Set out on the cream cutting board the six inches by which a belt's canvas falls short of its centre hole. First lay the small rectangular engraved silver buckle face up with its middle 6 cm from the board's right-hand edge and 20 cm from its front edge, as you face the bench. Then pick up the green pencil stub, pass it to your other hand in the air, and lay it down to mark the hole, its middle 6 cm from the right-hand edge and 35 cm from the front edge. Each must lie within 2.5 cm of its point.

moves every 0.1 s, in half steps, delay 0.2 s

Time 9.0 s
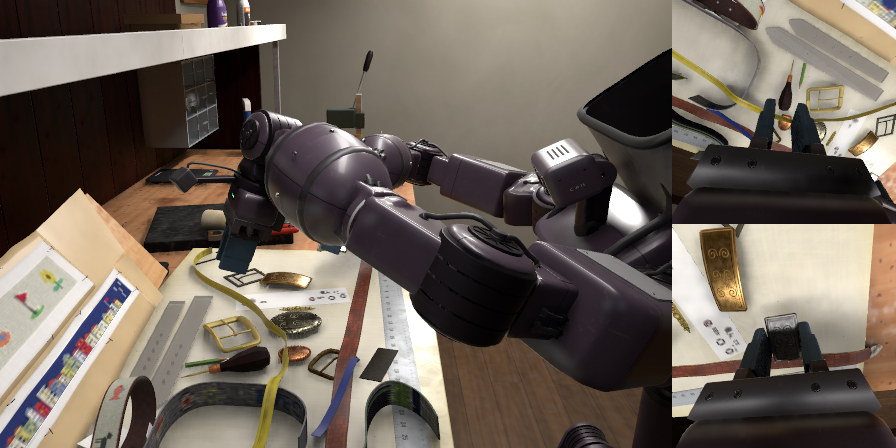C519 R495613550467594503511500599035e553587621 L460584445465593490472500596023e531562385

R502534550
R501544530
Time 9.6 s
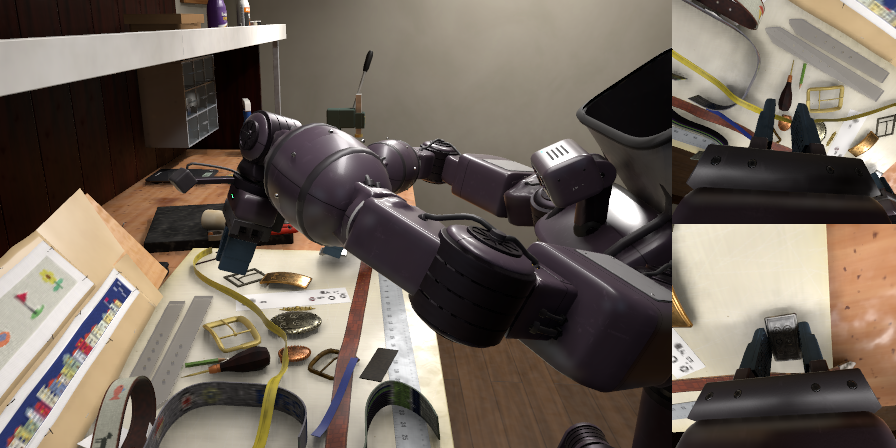C519 R495623561467594504511500599035e562589628 L460584445465593490472500596023e531562385

hold
hold
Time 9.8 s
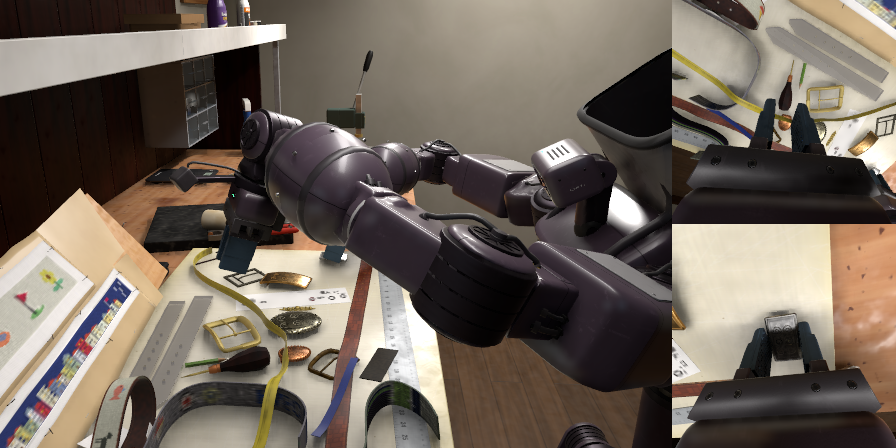C519 R495625561467594504511500599035e562589628 L460584445465593490472500596023e531562385

hold
R500500500500500500518
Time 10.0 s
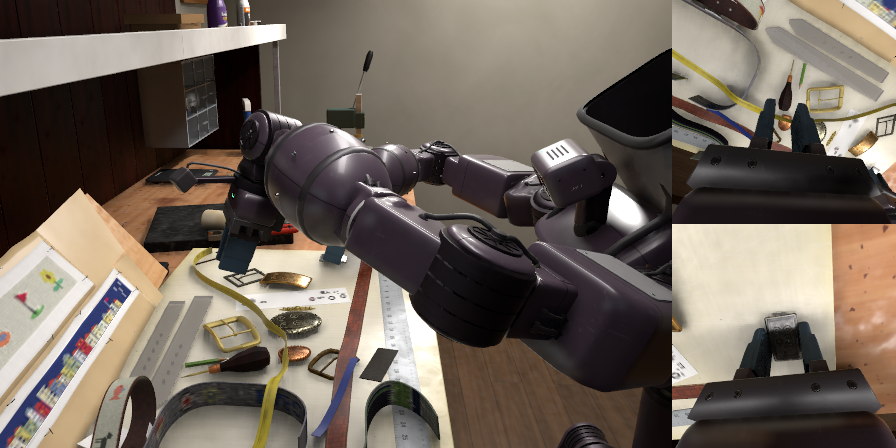C519 R495625561467594504511500599035e562589628 L460584445465593490472500596023e531562385

hold
hold
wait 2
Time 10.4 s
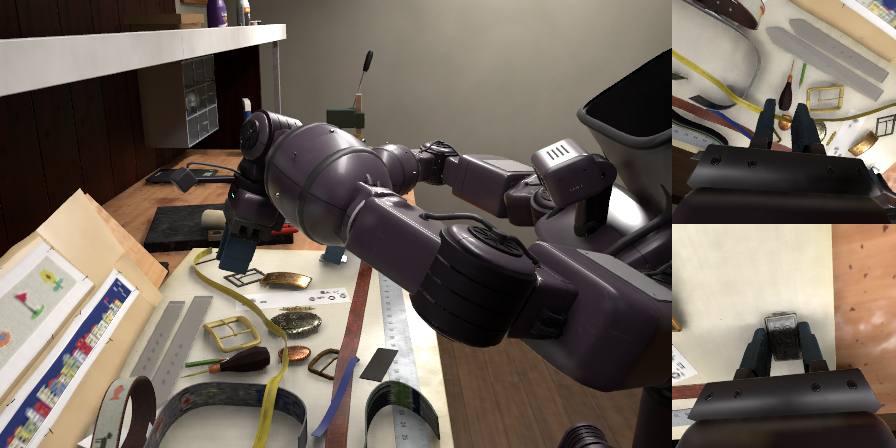C519 R495625561467594504511500599036e562589628 L460584445465593490472500596023e531562385

hold
R500494500 L496506503
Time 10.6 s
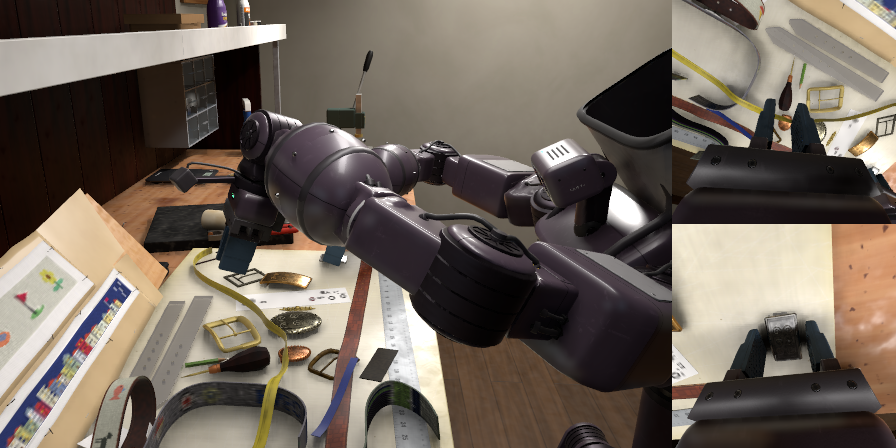C519 R495625561467594504511500599054e562589628 L460584445465593490472500596023e531562385

R500478500 L487518506
R500454498 L471536510
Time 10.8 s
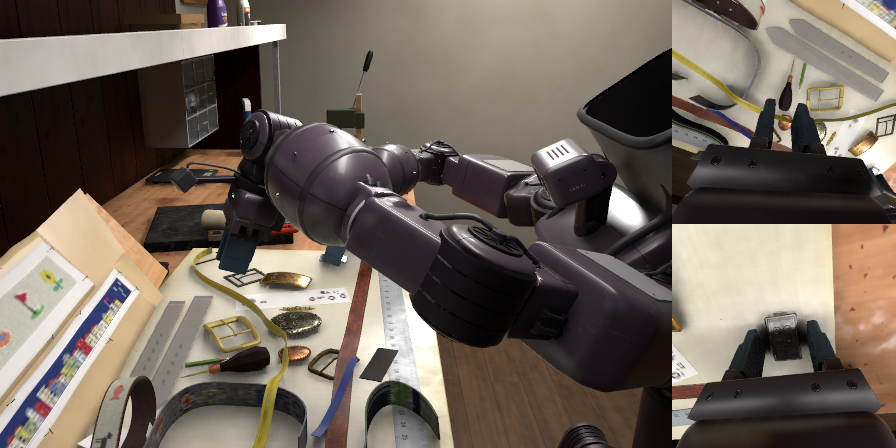C519 R495625561467594504511500599053e562589628 L460584445465593490472500596023e531562385

R499430494498500500500 L454556515
R496418484494500501500 L442572521
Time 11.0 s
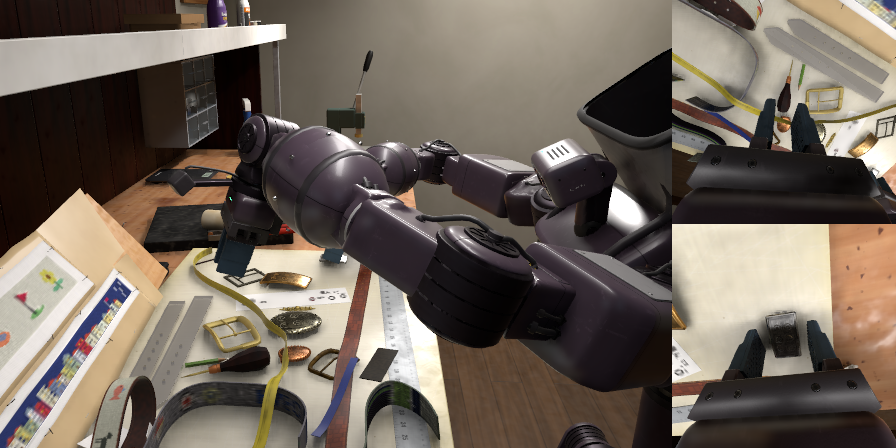C519 R495621561467594504511500599053e562588628 L458587446465593490472500596023e529564387

R494418471488500502500 L437582524
R494430458484500502500 L437584524
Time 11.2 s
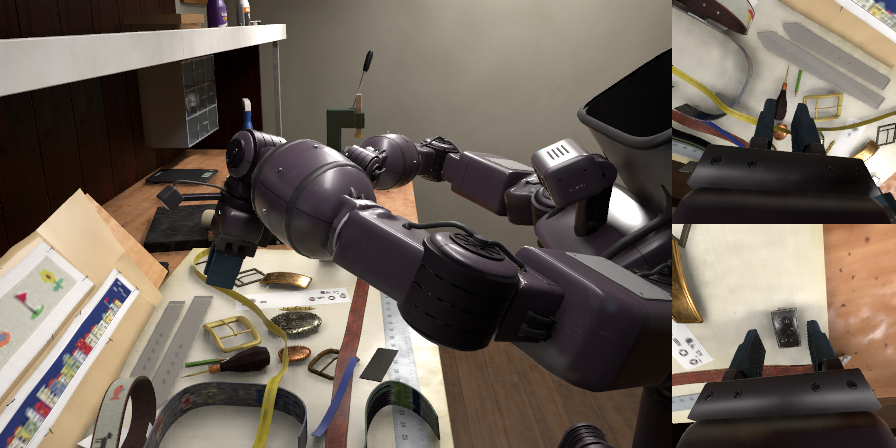C519 R495613560467594502511502599053e561586627 L452595448466593490472500596023e526567390

R493446453484500502500 L444584519
R493464456484500502500e481490485 L457576513
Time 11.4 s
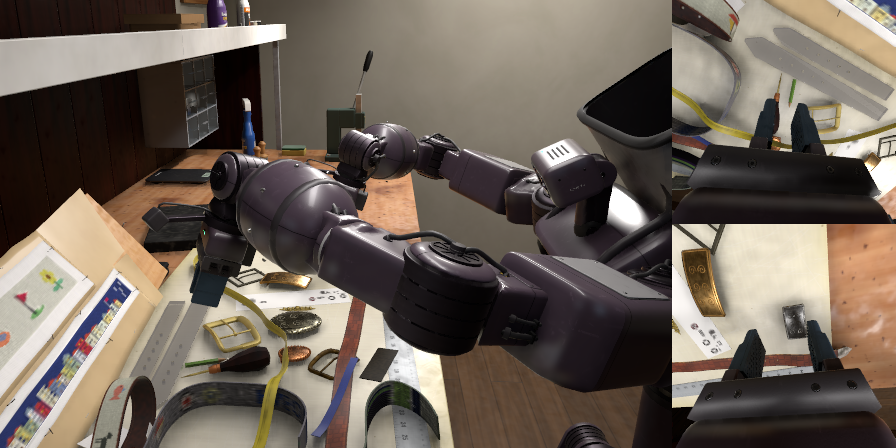C519 R495607557466594498511506599053e560585626 L447601450466593490472500596023e524569392

R495476466488500502500 L473566508
R497484480492500501500 L484550504500498502500
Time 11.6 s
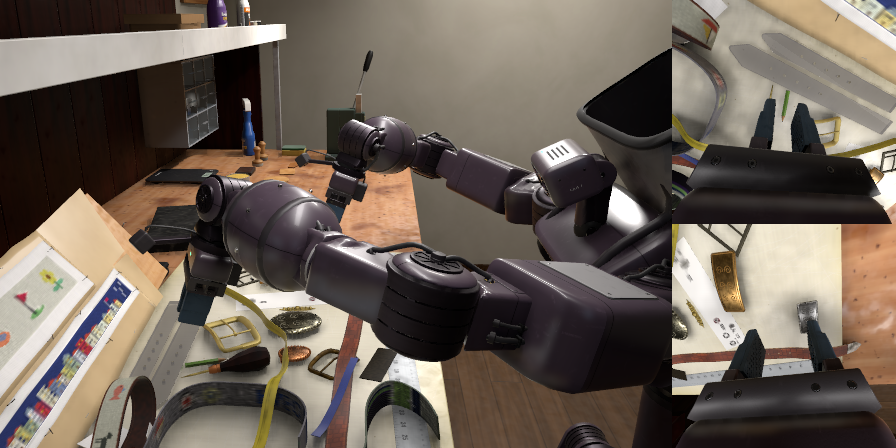C519 R494601551465593492511513599053e556583623 L441611452466593490472500596023e520575397

R498494490496500501500 L492538503e497510505
L494524501
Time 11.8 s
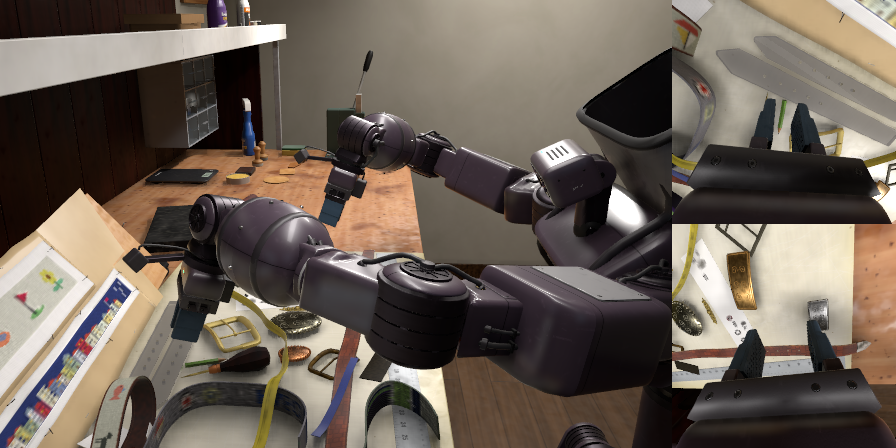C519 R493600549465593489511516598053e555583623 L440617452465593490472500596023e519578398

hold
R502500500 L500504500
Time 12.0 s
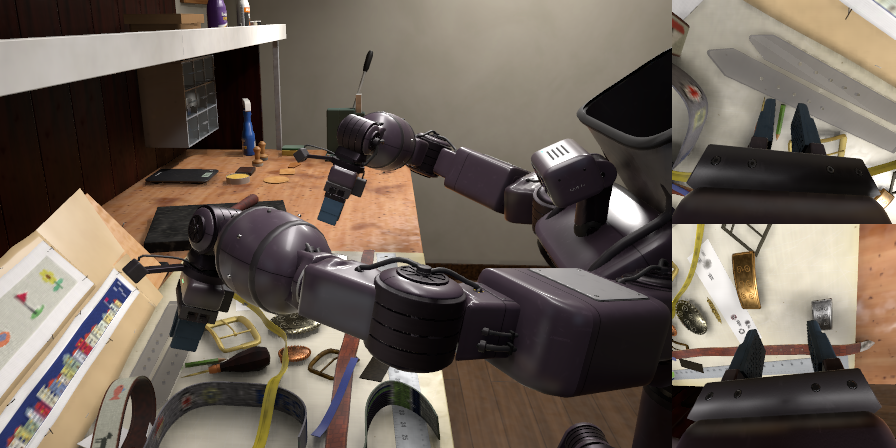C519 R493599549465593488511516598053e555583622 L439620453465593489472500596023e519578398

L500502498
R500500500
